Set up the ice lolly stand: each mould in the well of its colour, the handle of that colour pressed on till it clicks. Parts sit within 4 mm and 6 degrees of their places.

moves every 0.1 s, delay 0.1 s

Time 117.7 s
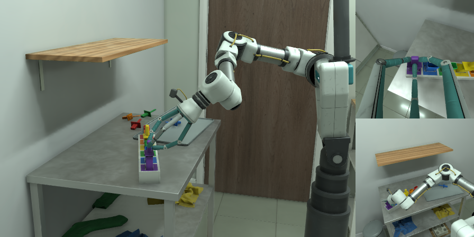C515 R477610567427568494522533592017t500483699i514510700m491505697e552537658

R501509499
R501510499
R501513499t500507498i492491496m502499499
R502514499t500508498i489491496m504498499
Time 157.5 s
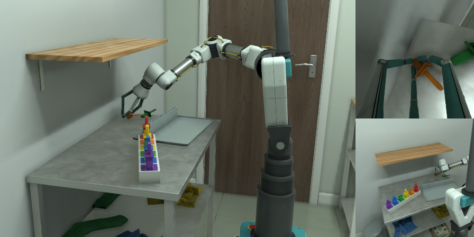C515 R429634757444579523574561471015t500491696i515505698m485504698e547548782

R505477496e506489502
R504483497e504491501
R503490498500500500500
hold
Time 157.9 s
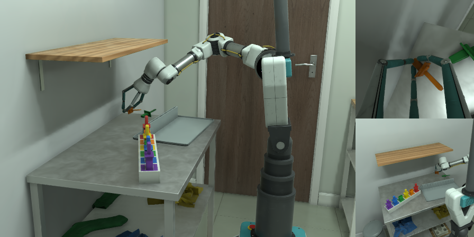C515 R430627756444579523574561471015t500491696i515505698m485504698e548545782

hold
hold
hold
R503494495500503499500
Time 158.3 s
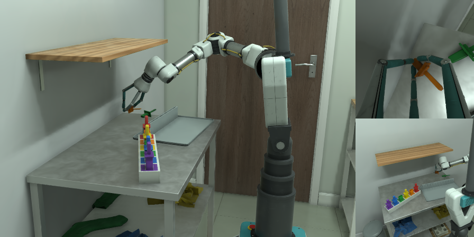C515 R430626756444579523574561471015t500491696i515505698m485504698e549544782

R506490490499508499500
R509489483499516498500
R513492477499524497500
R518497469500531497500
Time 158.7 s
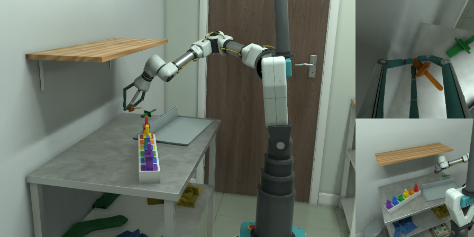C515 R432624753447580527572559464015t500491696i515505698m485504698e547543781

R523501462502537498500e458492461
R528505456504540500500e452494452
R530506454506541502500m514497496e450499446
R528509457508540504500
